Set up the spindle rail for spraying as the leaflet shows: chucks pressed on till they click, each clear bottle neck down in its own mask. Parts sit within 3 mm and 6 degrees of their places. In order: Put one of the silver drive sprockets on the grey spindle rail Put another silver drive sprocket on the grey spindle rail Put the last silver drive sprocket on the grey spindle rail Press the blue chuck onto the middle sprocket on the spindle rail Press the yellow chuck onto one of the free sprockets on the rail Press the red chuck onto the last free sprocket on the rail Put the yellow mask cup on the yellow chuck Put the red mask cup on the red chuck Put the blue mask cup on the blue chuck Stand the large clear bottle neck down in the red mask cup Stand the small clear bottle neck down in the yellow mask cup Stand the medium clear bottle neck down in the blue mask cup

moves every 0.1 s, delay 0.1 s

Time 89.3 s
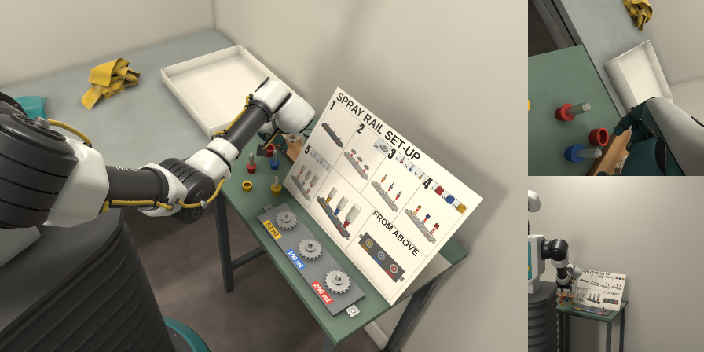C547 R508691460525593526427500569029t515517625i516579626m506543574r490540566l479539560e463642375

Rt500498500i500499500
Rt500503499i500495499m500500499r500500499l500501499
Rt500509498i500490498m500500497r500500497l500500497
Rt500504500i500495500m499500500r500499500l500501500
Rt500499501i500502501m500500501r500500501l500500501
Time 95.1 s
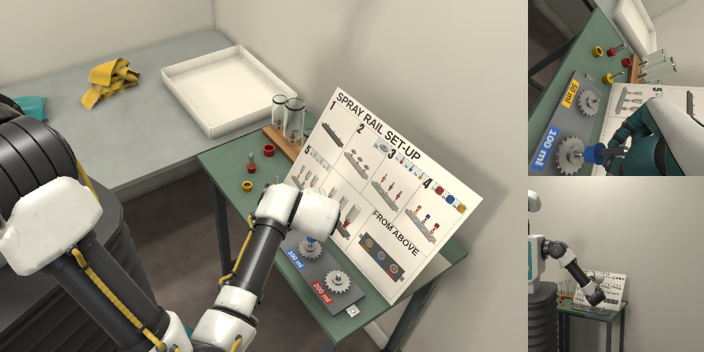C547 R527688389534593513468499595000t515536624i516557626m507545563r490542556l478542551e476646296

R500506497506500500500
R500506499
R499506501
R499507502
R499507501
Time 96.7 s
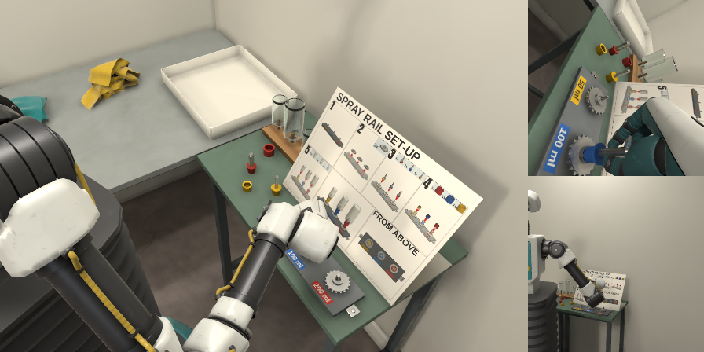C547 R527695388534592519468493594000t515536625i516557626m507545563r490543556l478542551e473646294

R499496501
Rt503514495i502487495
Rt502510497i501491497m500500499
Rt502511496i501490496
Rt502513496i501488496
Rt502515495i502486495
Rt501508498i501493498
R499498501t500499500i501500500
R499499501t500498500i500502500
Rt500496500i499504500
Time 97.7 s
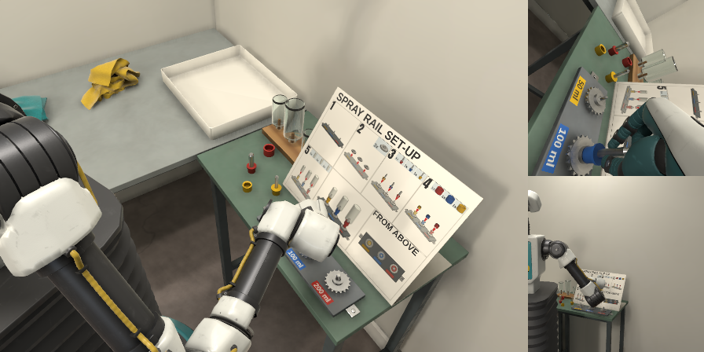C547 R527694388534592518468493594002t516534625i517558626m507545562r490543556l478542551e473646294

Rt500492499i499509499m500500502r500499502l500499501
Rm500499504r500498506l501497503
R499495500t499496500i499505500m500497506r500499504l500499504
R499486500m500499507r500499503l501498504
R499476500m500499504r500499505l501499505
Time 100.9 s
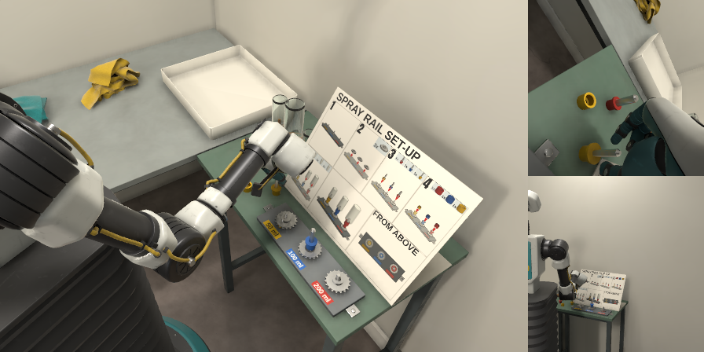C547 R509701437525594522434500575013t515527625i515567626m506543574r490540566l479539559e459655354

hold
R499498500
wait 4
R499498499
hold
hold
hold
Rt500506500i500494500
hold
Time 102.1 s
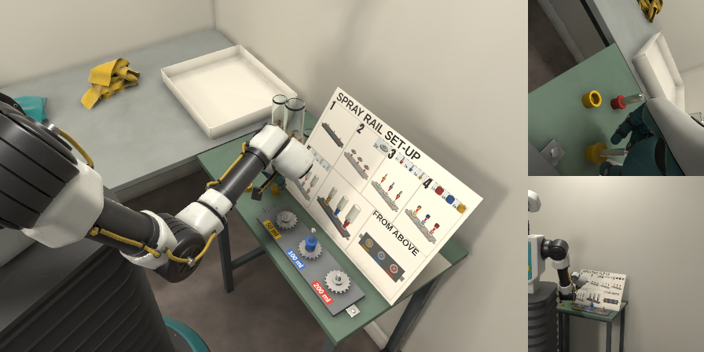C547 R509703436525594522434500575013t515527625i515567626m506543574r490540566l479539559e459655354

Rt500506500i501493500
Rt500505500i501493500
Rt500505500i501494500
Rt500505500i501493500
Rt500502499i500497499
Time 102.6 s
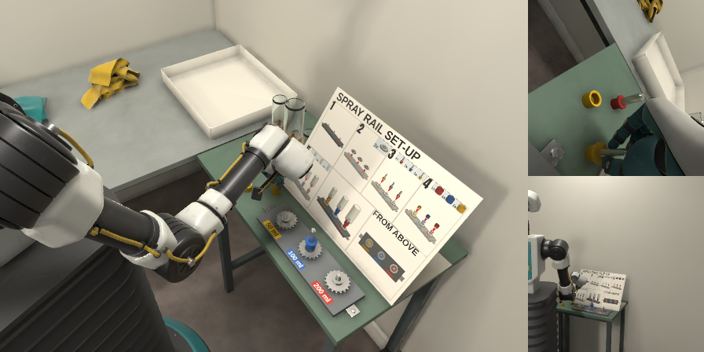C547 R509703436525594522434500575000t515535625i516557626m506543574r490540566l479539559e459655354

Rt500507497i501491496m500500499r500500499l500500499
Rt501513495i502486494m500500497r500500497l501500497
Rt502518494i503484493
R499497500t502517494i503485494m500500497r500500497l501501497
R499491499t502517494m500500497r500500497l501500497
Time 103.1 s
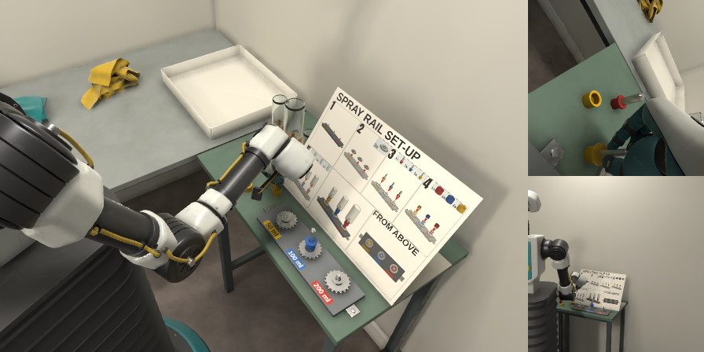C547 R509703436525594522434500575000t515536624i516555626m506544572r490540563l479539557e459655354

R499484498i503484493m500500497l500500498
R501477490500502500500m500500497r500500497l500500498
R504473481500504500500
R507472468500506500500m500500497r500501497l500501498
R509475459500508500500
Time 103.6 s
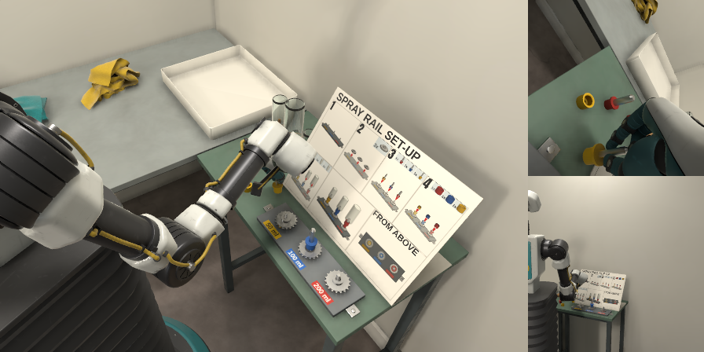C547 R510696433526594522436500577000t514537624i519555626m506544568r490540559l479539554e460656351

R508481454500509500500t504516495m500500497
R507486456500509500500t506516495m500500497r499501499l500501499
R504491464500507500500
R502494474500505500500
R500497485t505511496i499489496m500501499r500501499l500501499
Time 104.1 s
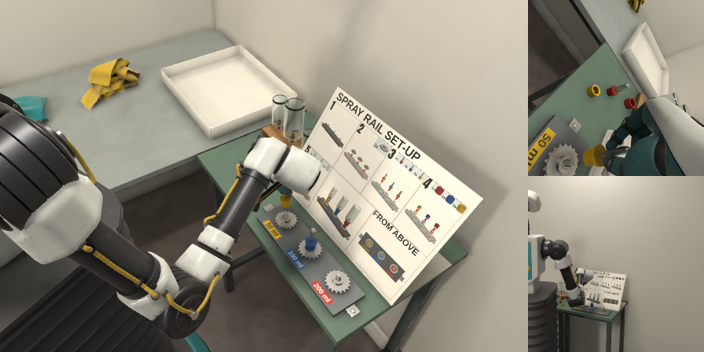C547 R514687414529594519446500584000t514537624i519555626m506544563r490541557l478541552e463658329

Rt505507498i498493498
Rm500501500r500501500
R500499501499500500500m500500501l500500501
hold
hold
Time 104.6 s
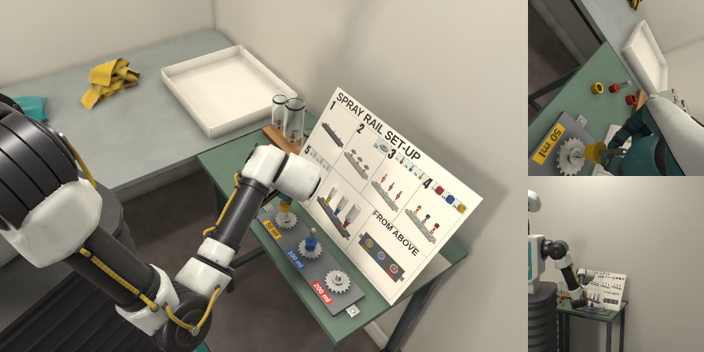C547 R514687410529594518448500585000t518536624i516556626m506545563r490542557l478542551e464658324

Rt500508498
R499501500t499509497i501490496l501500500
R500506499500500498500r500501499
R500510499500500497500i502490496l500500499
R500510499t500510497m500501499
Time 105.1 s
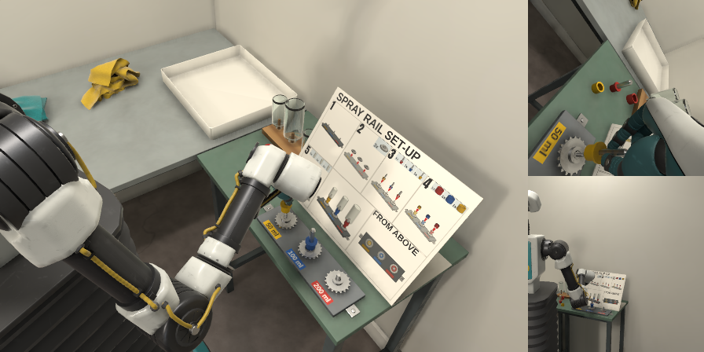C547 R514688410529594517448501585000t517536624i516556626m506545564r490543557l478542552e464658324

R499508500
R499507500i501489497
R499507501i502489496
R499507500t501511497i502488496
R499507500
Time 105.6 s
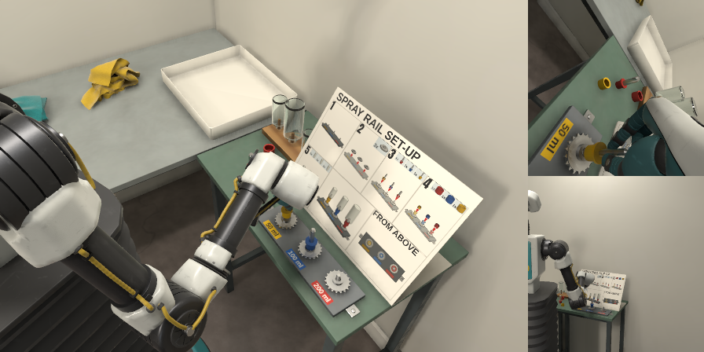C547 R514693409531593517448502585000t517536624i516556626m506546563r490543556l478542551e462659324

R499506500t501512496
R499504501
R499504500t501513495i502487495
Rt501514495i503485494
Rt501516494i503484493
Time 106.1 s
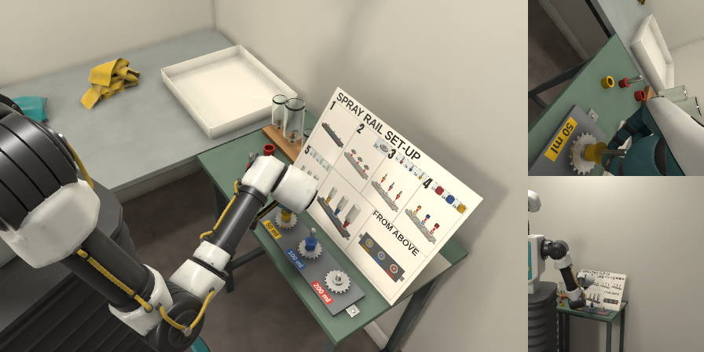C547 R514695410532593518448501585000t516537624i516555626m506546563r490543556l478542551e461659325

R499501500
R499498500
R499496500
R499495500
R499495500
R499495500
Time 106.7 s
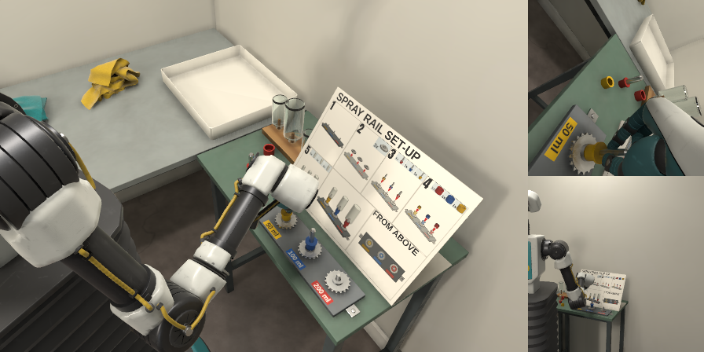C547 R514695409531593517448502585000t516537624i516555625m506546563r490543556l478542551e462659324

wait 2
R499496500t500508497i501492497
R499497500t499500500i499500500
Rt500498500i500502500
Rt500496500i500504500
R499499500t499490500i499511500m500500502r500499502l500499501
R499498500t499488500i499513500m500498506r500500504l501497503
R499491500t499492500i499509500m500499504r500499504l500499504
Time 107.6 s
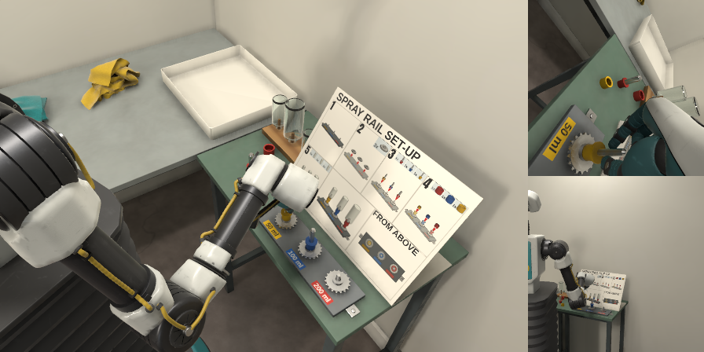C547 R514694410531593517448502585006t516532624i516561626m507546563r490543556l478542551e462659324

R499480500m500499506r500497504l501499503
R498473501m500501504r500497504l500501504
R497470503500499500500r500499504l501499504
R494472513500495500500m500500502r500501503l501499504
R492477525500492500500m500500502r500500502
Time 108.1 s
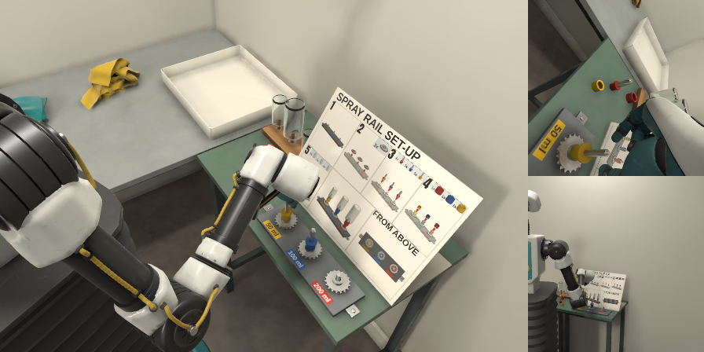C547 R514686410531593518448502585018t515524624i515570626m507545571r490540563l478540557e464658324

R486486539500488501500t500501500r500500502
R482495548499486501500m500500502
R478504552500484501500
R477509553500484501500
R475513550500484501500
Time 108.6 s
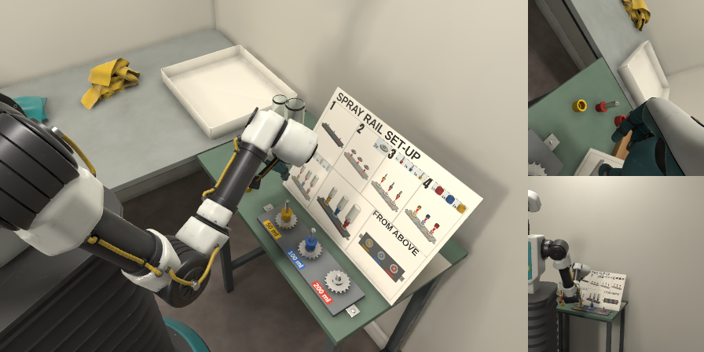C547 R508681427527594523433501574017t515524624i515570626m507544573r490540566l479539559e461657346

R474513549500484500500
R472514546500485500500
R472514543500485500500
R476511534500489500500
R483508524501492500500
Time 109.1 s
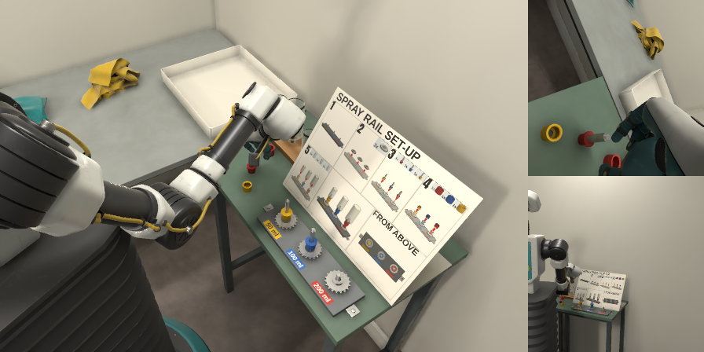C547 R496688450519594528416500555017t515525624i515570626m507544574r490540566l479539559e456649369

R490504512
hold
R498499500
hold
hold
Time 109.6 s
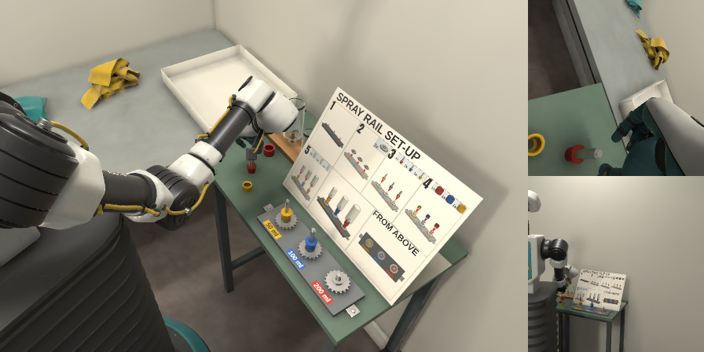C547 R492691457517594530413500549017t515525624i515570626m507544574r490540566l479539559e455646374

R499506500
R499515500
R499523499
R499524499
R499520499
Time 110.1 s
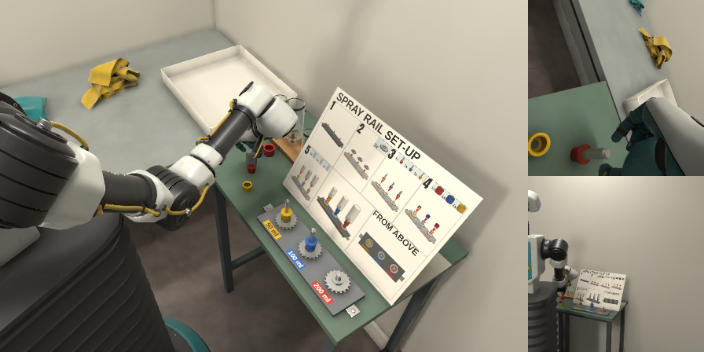C547 R492696457516594530413500549017t515525624i515570626m507544574r490540566l479539559e456646374

R499514499
R499506500
hold
hold
hold
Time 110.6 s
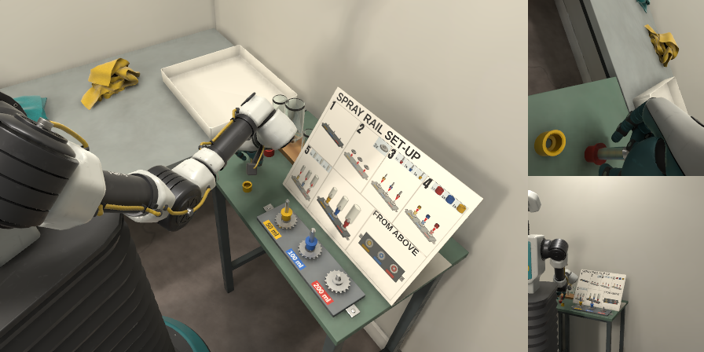C547 R492703457517594530413500549017t515525624i515570626m507544574r490540566l479539559e456646374

Rt500505500i500494500
hold
Ri501493500
Rt500504500i501493500
Rt500504500i501493500
Ri500493500
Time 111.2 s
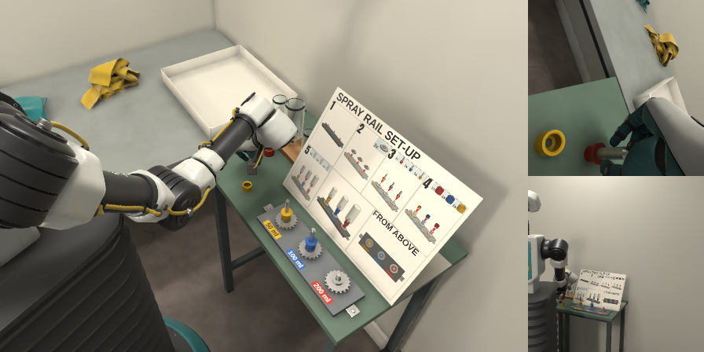C547 R492702457517594530413500549008t515530624i516562626m507544574r490540566l479539559e456646374

Rt499504500
Rt500504499i501494498
Rt501510497i502489496m500499498r500500498l500501498
Rt502516494i503484493m500500497r500500497l501500497
R499497499m500500497l501500497
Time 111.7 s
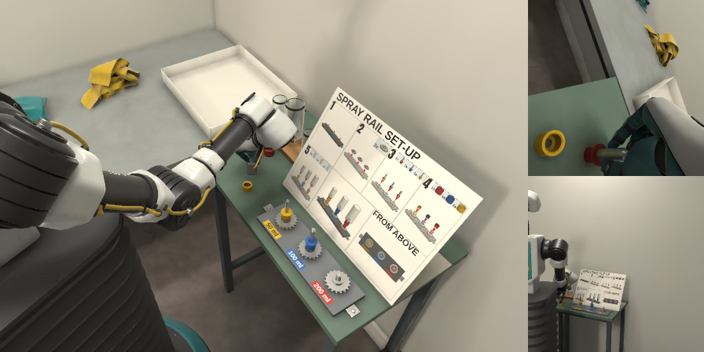C547 R492702457517594530413500549004t515532625i516557626m507544573r490540566l479539559e456646374

R501492498500502500500t502517495i503484494m500500497r500500497l501500497
R503485496500504500500t502517495m500500497r500500497
R509479490500508500500m500500497l500500498
R514476484500513500500m500500497r500500497l500500498
R520475478500518500500
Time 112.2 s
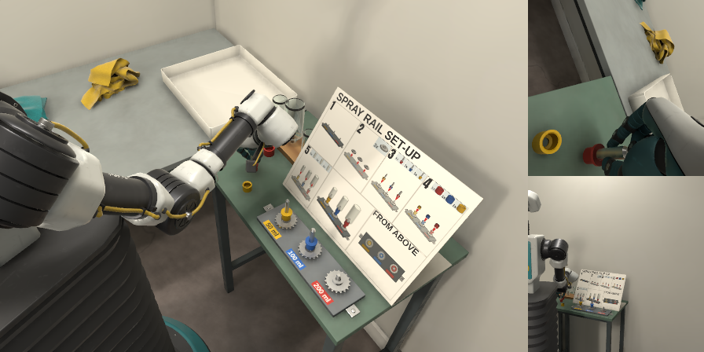C547 R493698455518594529415500553002t515533624i518557626m507544568r490540561l479539555e456647372

R523475475500520500500t503516495m500500497r500501497l500501498
R524477472499520500500
R525479471499521500500
R525482469500521500500t504516495m500501498r499501499l500501499
R526483467500521500500
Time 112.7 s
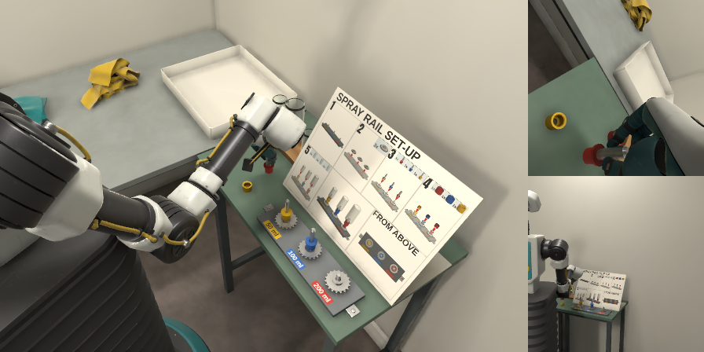C547 R505688443526594522435500576002t515533624i518557626m507544565r490541558l479540552e456654361

R526486464500521500500
R526488463500521499500r500501499l500501499
R527491461500521499500
R527492461500521500500
R527494460499521500500
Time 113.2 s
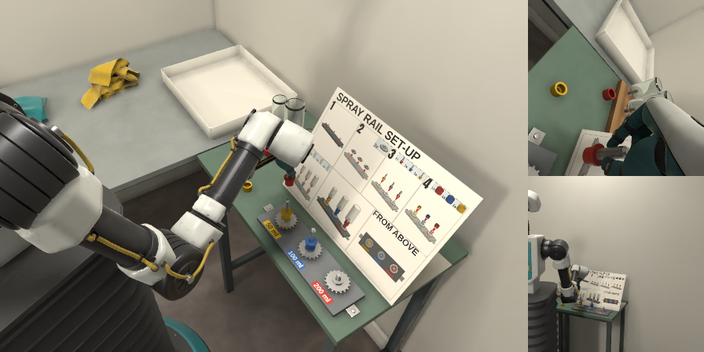C547 R518682426532594512465500594003t515533624i518557626m507545563r490542556l478542551e460658345

R526495461500521500500
R525496461500521499500
R524498460500520499500
R523499459499521500500
R522501459499521500500
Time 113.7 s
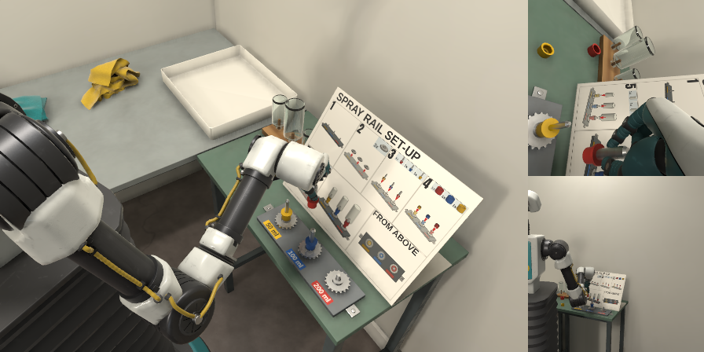C547 R530681407534594501498499600003t515533624i518557626m507545563r490542556l478542551e466658327

R519502460500521500500
R516504459500521499500t504516495r500501499
R512505459500521499500
R510506458499521500500
R507508459499520500500
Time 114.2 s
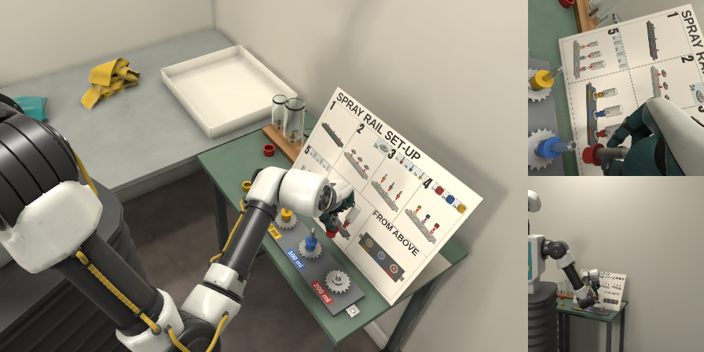C547 R539683387532594490532500595003t516533624i518557626m507545563r490543556l478542551e469654308

R504508461500519500500
R501507467500516500500
R500505474500512500500
R500503486
R500501495499503499500
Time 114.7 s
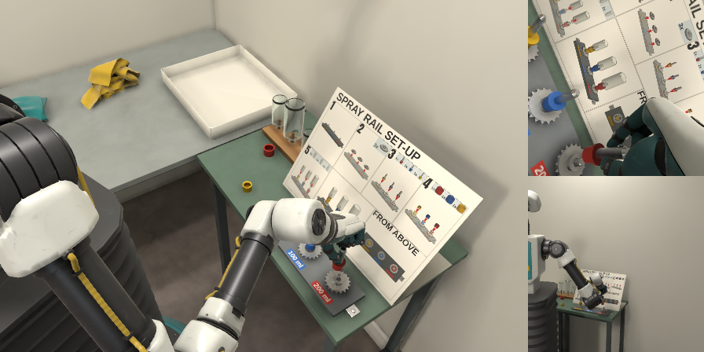C547 R541686369528594481557500582003t516533624i518557626m507545563r490543556l478542551e469648293

hold
hold
hold
hold
hold
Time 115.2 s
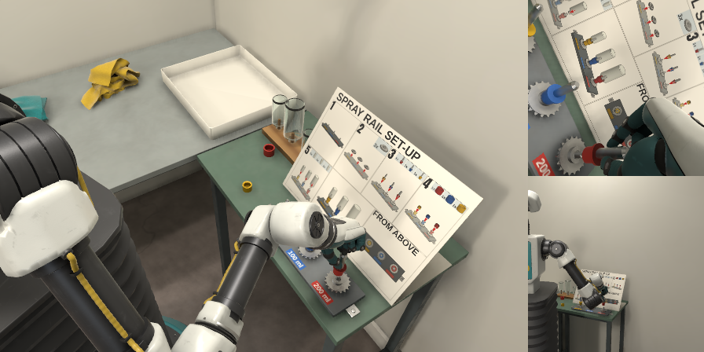C547 R541687368528594480559500581003t516533624i518557626m507545563r490543556l478542551e469648293

R499499501t504516495
hold
hold
R500502501501500498500
R500505500502500496500
R499508500502500496500
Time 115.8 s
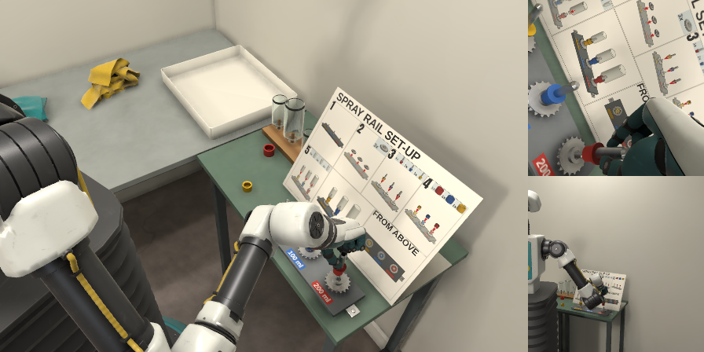C547 R541687368529594480559499581003t518533624i518557626m507545563r490543556l478542551e468648293

R499508500501500497500
R499509501500500498500
R499510500
R499508501
R499507501
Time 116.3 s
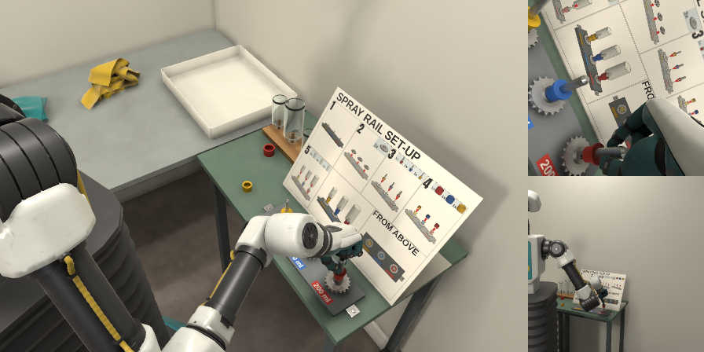C547 R541692368533593481559495581003t518533624i518557626m507545563r490543556l478542551e464650293

R499507501
R500505501
R500504501
R499504501
hold
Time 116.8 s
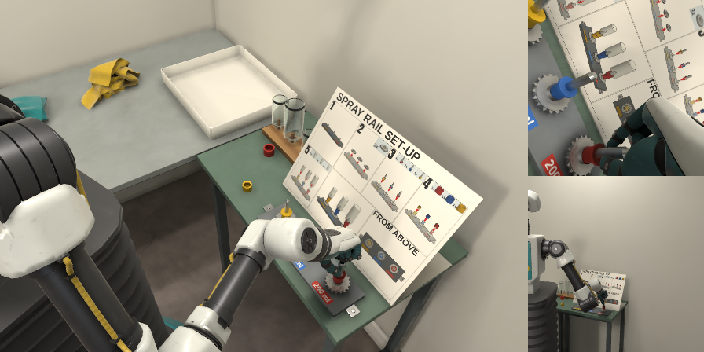C547 R541694368533593482559495581003t517533624i518557626m507545563r490543556l478542551e463652294

hold
R500501501
R500498501
R500496501
R499495501
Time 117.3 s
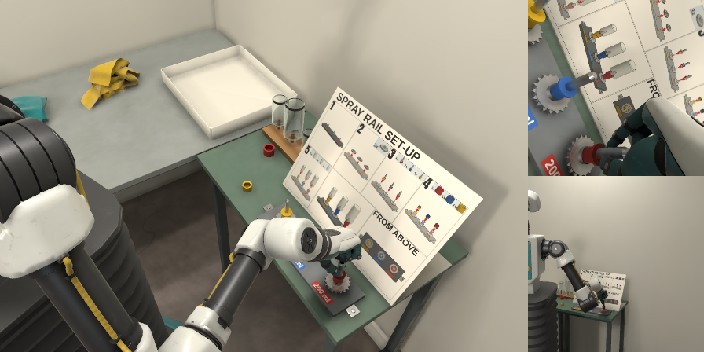C547 R541694368533593481559495581003t517533624i518557626m507545563r490543556l478542551e463652294

Rt502514496i501486495
R499496501t501512496i500487495
Rt501514496i500486495
Rt502516495i502484494
hold
R499497501t500508497i501492497
R499498501t499500500i499500500
Rt500498500i500502500
R499499501t500496500i499504500
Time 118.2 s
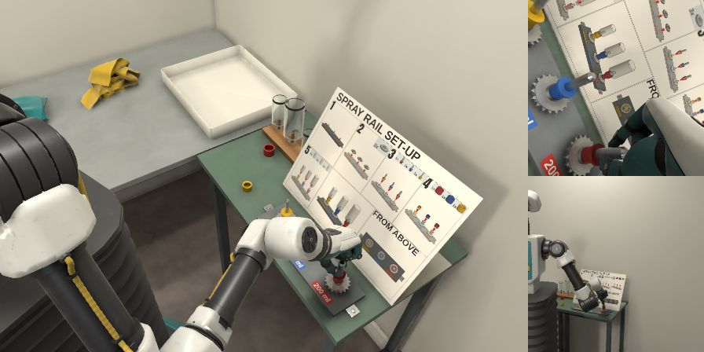C547 R541694368533593482559495581005t518531625i516558626m507545563r490543556l478542551e463651294

Rt499490499i499512499m500500502r500499502l500499501
Rt498485499i499517499m500501504r500497503l501497503
R499494500t498491500i500513500m500499507r500498506l500499504
R499483500m499500506r500499504l500499503
R499474502500499500500i500501500m499499505l501499506
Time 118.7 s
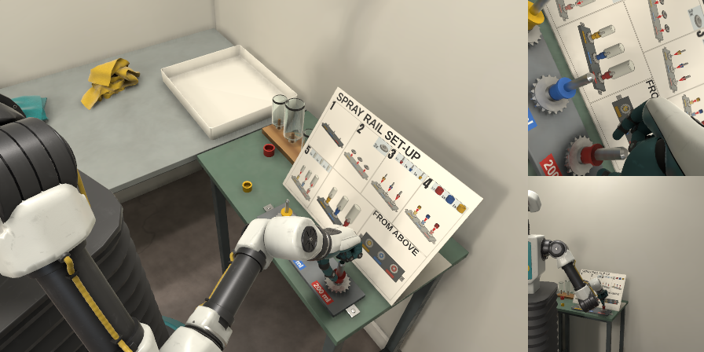C547 R541693368533593482559495581026t516518624i515575626m507545569r490540560l478540554e463651294

R498470503500498500500m500499504r500500502
R494472508500495500500m500500502r500500502
R488475516499490501500m500500502r500500502
R482479525499485501500r500500502
R478481530499481501500r500500502
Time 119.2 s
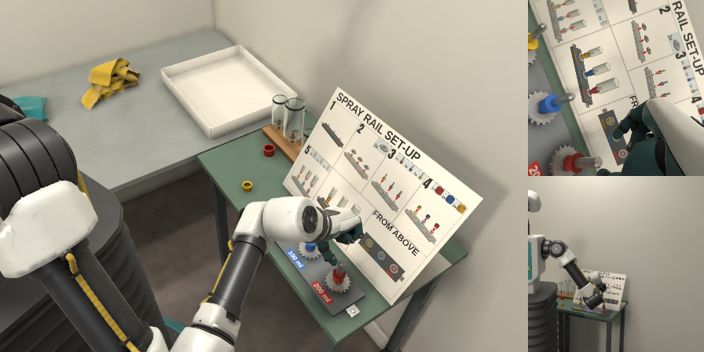C547 R539681372534593484551496586026t516519624i515575625m506544573r490540563l479539559e469647291

R476484533499479500500r500500502
R475486533499479501500
R475489533500479501500
R475492532500479501500
R474496532500478501500
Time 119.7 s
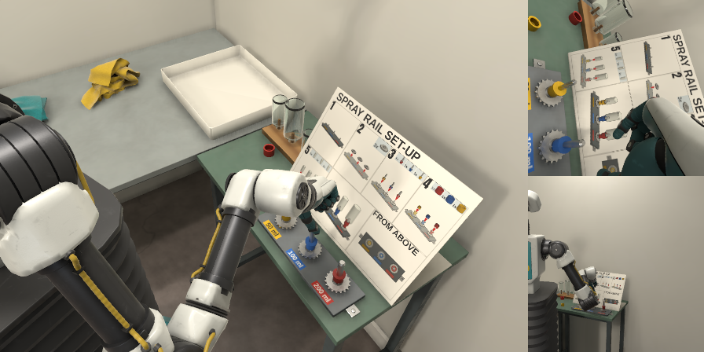C547 R528675387537593495521497598026t516519624i515575625m506544574r490540566l479539559e467652301

R474498532499478501500
R473501532499479501500
R473503533499479501500
R473505534499479501500
R475506534499479500500
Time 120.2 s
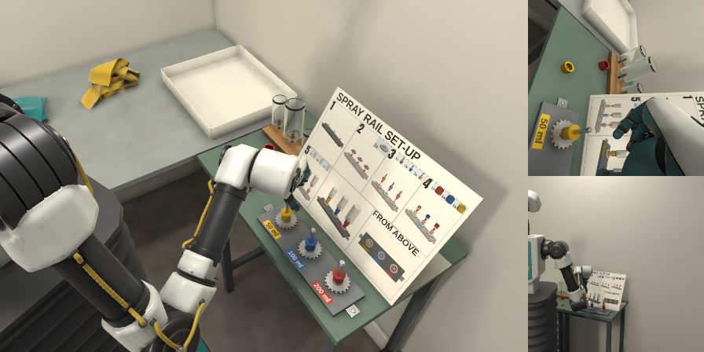C547 R516675402535593506486499599026t516519624i515575625m506544574r490540566l479539559e460659316

R475509535500478501500
R475512535500478501500
R476514534499478501500
R477516533499479501500
R478519532499479501500
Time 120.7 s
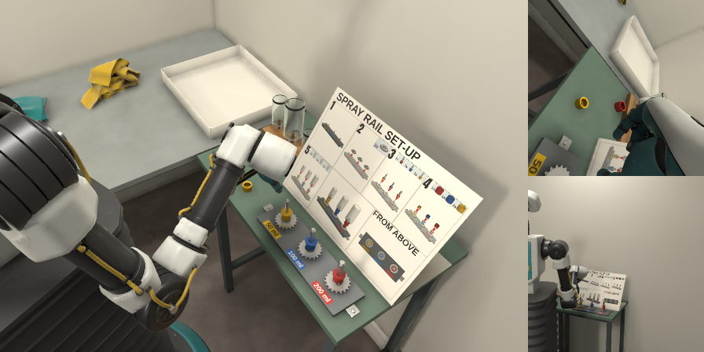C547 R505681418531594517453500588026t516519624i515575625m506544574r490540566l479539559e454661335

R479522530500479501500
R480524528500479500500
R481525525500479500500
R481527523499479500500
R482528522499480501500
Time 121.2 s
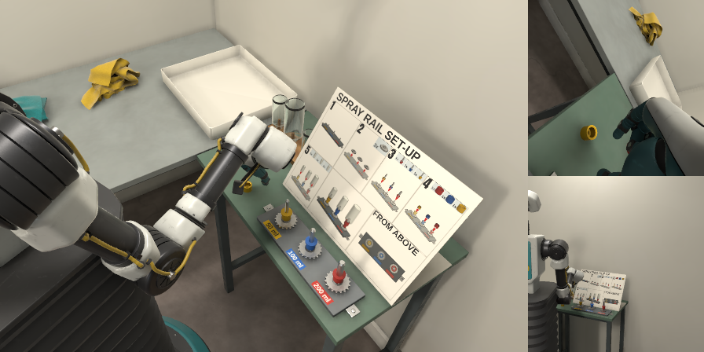C547 R495692432523594525426500567026t516519624i515575625m506544574r490540566l479539559e451659350

R484526519499482501500
R487521515500486500500
R491513510500491500500
R495506504500496500500
R498500501
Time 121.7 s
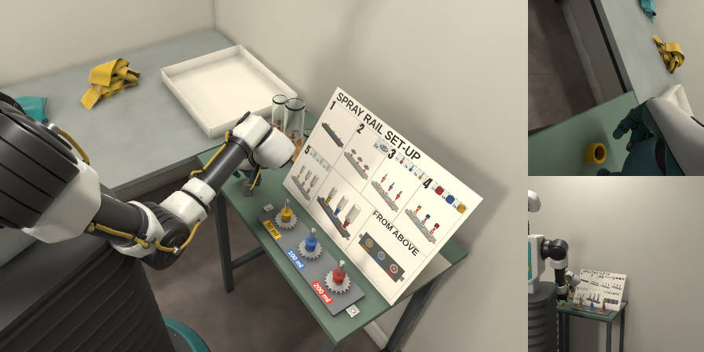C547 R489703440515595528412500548026t516519624i515575625m506544574r490540566l479539559e452655360

hold
hold
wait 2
R499506500
R499512499
R499515499
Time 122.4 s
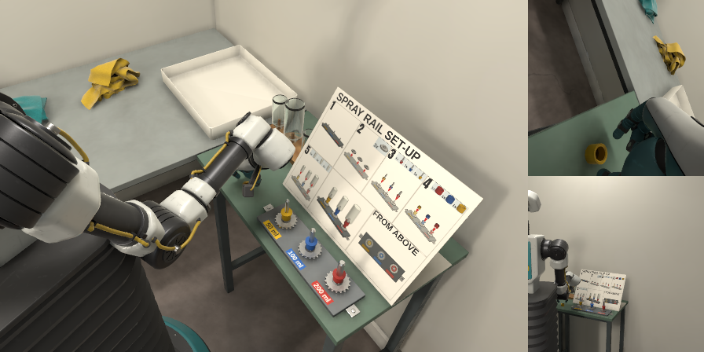C547 R489705440515595528412500547026t516519624i515575625m506544574r490540566l479539559e452655360

R499511499
R499507500
hold
R499499500
hold
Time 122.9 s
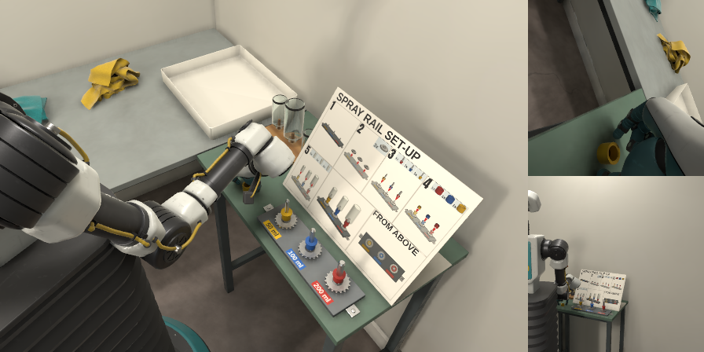C547 R489709440515595528412500547026t516519624i515575625m506544574r490540566l479539559e452655360

hold
hold
hold
R499498499
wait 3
Rt499505500i500495500
hold
Rt500505500i500495500
Rt500504500i500495500
Rt500504500i500495500
